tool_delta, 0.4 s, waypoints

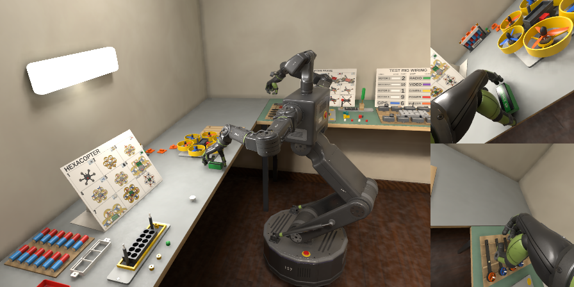R 355 580 2151, -1 100 0, -59 -1 81, 11, tips 17 29 106, 18 65 108, 6 44 74, -10 40 66, -21 39 59. L -58 742 1464, 1 100 0, 92 -1 -38, 93, tips 15 7 124, 23 -101 125, 6 -101 126, -10 -40 66, -22 -39 60. Base. Camera 1590, -3 39 92, 100 8 0

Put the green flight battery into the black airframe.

R500500500500500500499t500500500i499499500m500500499r500500500l500500500 L500500504500500500490t500494500i500505500m500504500r500500500l500500500 B500500500
